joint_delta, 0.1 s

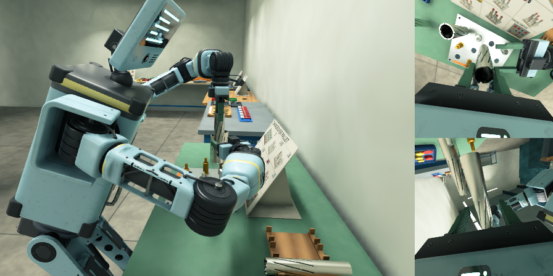R joints 94 29 -81 95 -20 41 -89, 448 75 228, -27 96 -1, -96 -27 -1, 65. L joints 142 31 -92 103 116 -97 74, 441 121 317, -1 1 -100, 3 -100 -1, 40. Torso joints 427. Base. Camera 278 -885 542, 11 95 -29, 99 -11 2

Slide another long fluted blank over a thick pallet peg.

R531552486482498588482500 L499523484478490495453490 T501 B500500500
